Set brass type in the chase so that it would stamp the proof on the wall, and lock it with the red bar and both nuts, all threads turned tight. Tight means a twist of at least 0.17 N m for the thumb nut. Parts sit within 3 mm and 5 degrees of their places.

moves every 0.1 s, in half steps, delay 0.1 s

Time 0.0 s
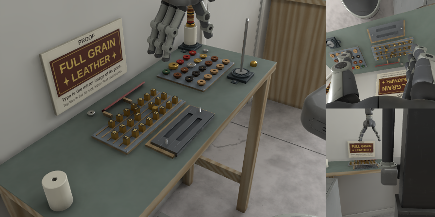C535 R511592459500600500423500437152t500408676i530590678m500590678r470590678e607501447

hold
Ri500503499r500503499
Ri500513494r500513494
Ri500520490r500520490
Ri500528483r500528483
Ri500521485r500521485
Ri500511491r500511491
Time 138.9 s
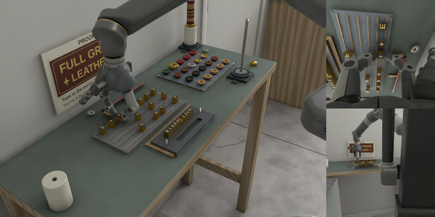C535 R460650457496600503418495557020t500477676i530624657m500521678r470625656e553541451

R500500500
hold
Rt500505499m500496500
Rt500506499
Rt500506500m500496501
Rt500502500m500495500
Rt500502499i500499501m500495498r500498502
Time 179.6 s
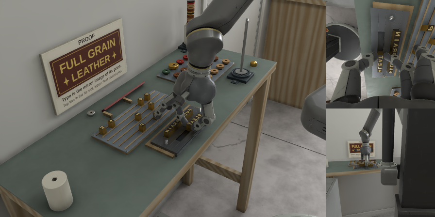C535 R515650443490599507419488558014t500481675i530597676m500517678r470595676e588508442

hold
Ri500502499m500502500r500502499
hold
R500500500t500498501m500503500
R500492500m500503500
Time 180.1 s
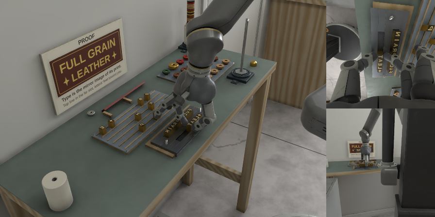C535 R515650443490599507419488558016t500479675i530599675m500518677r470596675e588508442

R501484502m500503500
R501476502t500499500i500502499m500501500r500502499
R500474500i500513492r500515492
R493478503i500519488r500520489
R482484508i500519487r500516490
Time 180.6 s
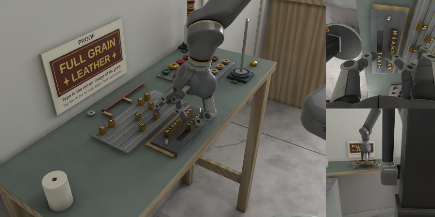C535 R514644443490599507419487558020t500477676i530610669m500520677r470609669e592506442

R457492516499500498500i500513490r500513490
R435498525498502496500i500508493m500500501r500510492
R419502534496500495500
R412500537497500497500
R409500536497500497500r500501499
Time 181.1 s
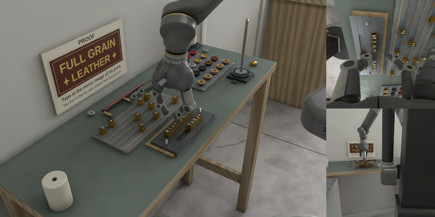C535 R496643450493600505419491558020t500477676i530624658m500521678r470624657e579514447

R413500535497500497500i500501499
R420498532
R432496529499500498500
R456496519
R476500510
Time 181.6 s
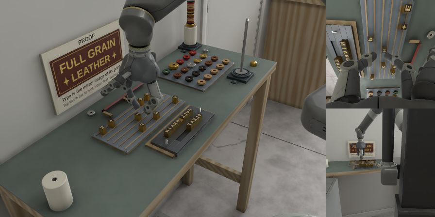C535 R476643458497600503419496558020t500477675i530625657m500521678r470624657e566526452

R493504503
R500508500
hold
R500504500
hold
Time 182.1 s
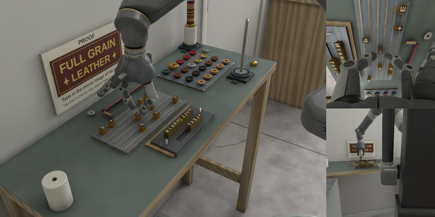C535 R475644458496600503419495558020t500477675i530625657m500521678r470624657e565527452

hold
hold
R500514500
R497528499
R497528499e489514511
R498520501e494510511
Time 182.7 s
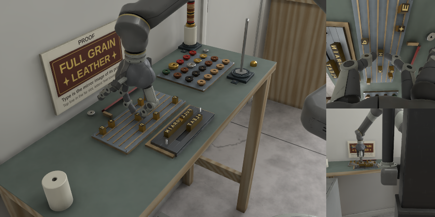C535 R475649458496600503419495558020t500477675i530625657m500521678r470624657e563529453

R503512501e497504503
R502506499
hold
hold
hold
Rt500504501m500494500
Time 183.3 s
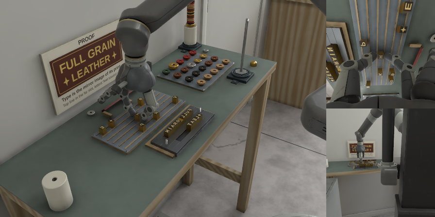C535 R475650458496600503419495558020t500477675i530625657m500521678r470624657e562530454

hold
Rt500505500m500494500
Rt500506500m500499500
R500500500t500504498i500499501m500493497r500499501
Rt500506497i500494505m500488495r500494505
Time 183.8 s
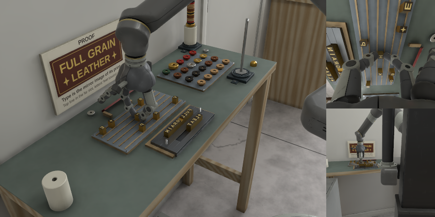C535 R475650458496600503419495558013t500482676i530625657m500517679r470624657e562530454

Rt500509496i500493506m500482493r500493506
Ri500492506m500484493r500492506
R500494500i500492506r500492506
R500484500i500492506r500492506
R506472498i500492505r500492505
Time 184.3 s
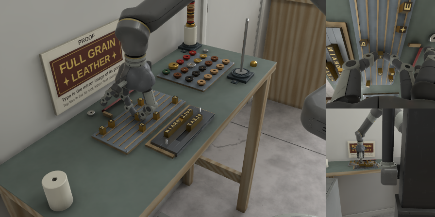C535 R475649458496600503419495558011t500481676i530613666m500515678r470613666e563529453

R513464495i500492505r500492505
R529466486502500504500i500492505r500492505
R552476474502500506500i500492505r500492505
R572488461505500507500i500492505r500492504
R582496457507500506500i500492504r500493503
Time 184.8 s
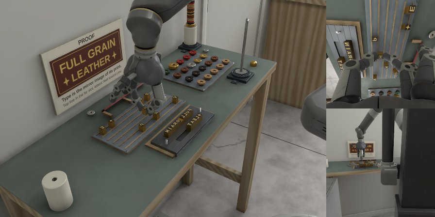C535 R486642452492600505419490558011t500481676i530601673m500515678r470601674e574518449

R585500455507500506500
R588500456506500508500m500485494r500496502
R582500459506500508500
R573500462504500505500
R554500473503500503500
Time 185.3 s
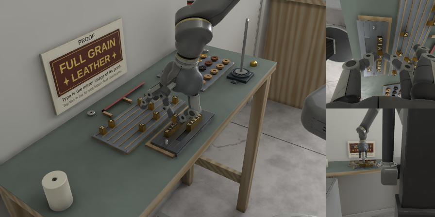C535 R508642441484598511420481557011t500481676i530596676m500515678r470594676e591507440

R532502484
R516504491500500500500
R504508498
R500508500
hold
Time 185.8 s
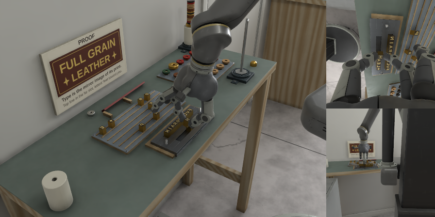C535 R512644439483598512421479557011t500481676i530596676m500515678r470594677e593505438

hold
R500500500
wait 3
R501510502
R501520502
R501522502
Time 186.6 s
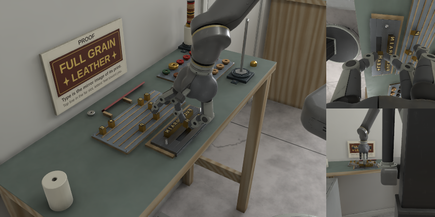C535 R513645439483598512421480557011t500481676i530596676m500515678r470594677e591506438

R501518502
R503512501
R500506500
R502504499
R504502498499500498500
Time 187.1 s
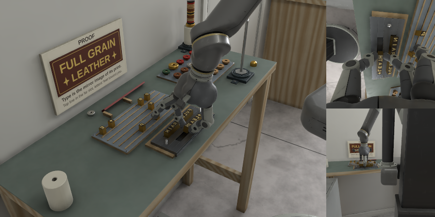C535 R512649439483598512421479557011t500481676i530596676m500515678r470594677e589507438

R503502501498500494500
R498502505495500493500
R498504505494500492500
R500504504495500493500
R499502503497500497500
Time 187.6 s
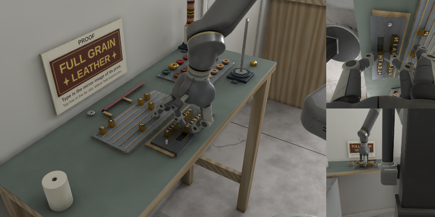C535 R513650440489599508419486558011t500482676i530596676m500515678r470594677e587508441

hold
hold
R500502500t500507498i500499500m500488496
Rt500502499m500496499
Rt500499500i500501500m500501500
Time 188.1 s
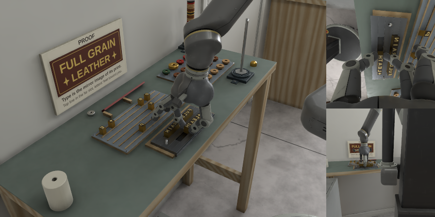C535 R513650440489599507419487558011t500482676i530595676m500516678r470594677e587509442

Rt500498500i500501500m500502499
Rt500496500m500503499
Rt500496500m500503500
Rt500496500
Rt500496501m500503501
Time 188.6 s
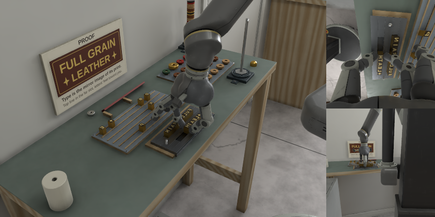C535 R513650440489599507419487558016t500479675i530596676m500518678r470594677e587509442

hold
R501494502t500497501m500504501
R501484502t500496501
R500476500t500499500
R500474500t500501500i500508496m500501500r500509496
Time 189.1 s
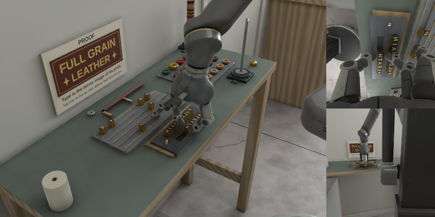C535 R513647440489599507419487558022t500476676i530596676m500521678r470594677e589507442

R492478501i500517490r500519490
R481484501i500520488m500499500r500523486
R455492502499500498500i500516489r500519487
R432498503498500496500i500512491r500511491
R413502504i500508493r500507494
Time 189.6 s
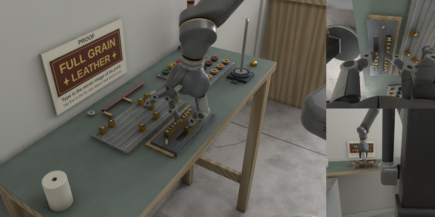C535 R506643440490599507419488558021t500477676i530617663m500521678r470619662e585510443

R404502504499500498500r500504497
R404500504497500499500i500503497r500503497
R404498504497500499500r500503497
R404498504497500499500r500502498
R404500504497500499500
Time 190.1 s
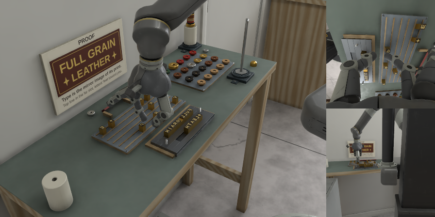C535 R480643441493600505419491558021t500477676i530624657m500521678r470623658e566524445

R405500506499500498500
R405498506499500498500
R414496502
R428498504498500501500
R451496503
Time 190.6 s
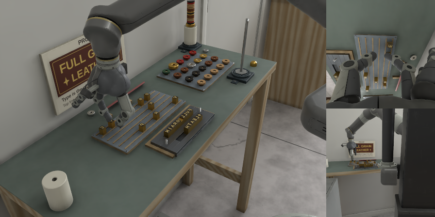C535 R455643442496600504419495558021t500477676i530624657m500521678r470624657e550544444

R473498503
R489502500
R497508499
R500506500
hold
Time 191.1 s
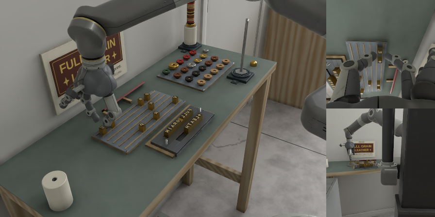C535 R450644442496600503419495558020t500477676i530624657m500521678r470624657e548548443

R500500500
hold
hold
hold
R500514500500498500500
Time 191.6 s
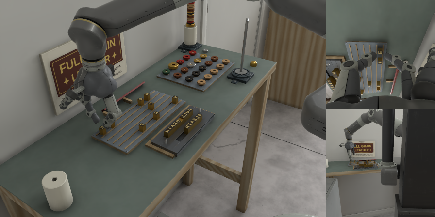C535 R449644442496600503419495558020t500477676i530624657m500521678r470624657e548548443

R500528500500496500500
R500528500
R500520500
R500512500
R500506500
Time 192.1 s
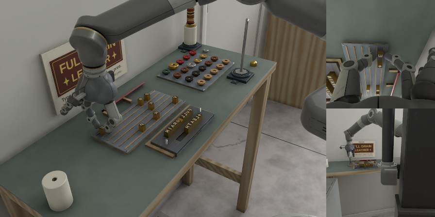C535 R449650442496600503418495557020t500477676i530624657m500521678r470624657e546550444

hold
hold
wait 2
Rt500505500m500494500
hold
Rt500505500m500494500
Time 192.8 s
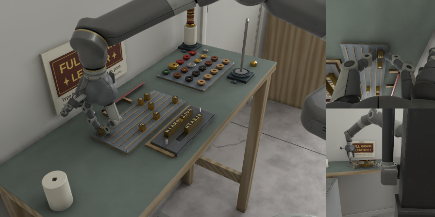C535 R449650442496600503418495557014t500480676i530624657m500517679r470624657e546550444

Rt500501500m500498499
Rt500504499i500498502m500493497r500498502
Rt500507497i500495505m500487495r500493506
Rt500510496i500493506m500484494
Ri500492506m500485494r500492506
